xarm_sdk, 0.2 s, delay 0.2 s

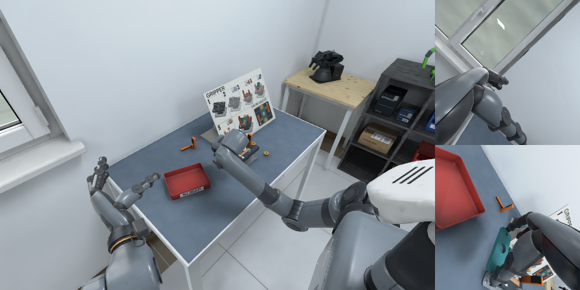R 570 -362 906, -6 -40 -92, 96 -26 5, 62, tips 17 -8 123, 28 98 125, 6 45 64, -13 42 57. L 556 69 1204, 39 -92 -1, -91 -39 -14, 96, tips 17 13 122, 29 -106 123, 6 -107 125, -18 -107 121. Camera 198 255 1582, 42 -63 -65, -84 -55 0
right.set_servo_cartesian([569.9, -361.6, 906.2, 177.0, 23.4, 73.8])
right.set_gripper_position(552)
right.move_thumb(16.7, -7.5, 123.4)
right.move_index(28.2, 97.6, 125.3)
right.move_middle(5.6, 45.1, 63.6)
right.move_ring(-13.5, 42.2, 57.2)
left.set_servo_cartesian([556.0, 68.8, 1203.9, -94.0, -81.7, -152.8])
left.set_gripper_position(850)
left.move_thumb(16.8, 12.6, 122.0)
left.move_index(29.1, -106.0, 123.5)
left.move_middle(5.6, -106.9, 124.6)
left.move_ring(-18.0, -107.0, 121.0)

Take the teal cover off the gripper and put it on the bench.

right.set_servo_cartesian([570.0, -360.9, 831.1, 177.0, 23.3, 74.0])
right.set_gripper_position(419)
right.move_thumb(17.8, 2.7, 125.5)
right.move_index(27.4, 86.4, 126.9)
right.move_middle(5.6, 44.6, 64.2)
right.move_ring(-13.4, 42.2, 57.1)
left.set_servo_cartesian([555.9, 68.3, 1203.9, -94.1, -81.6, -152.7])
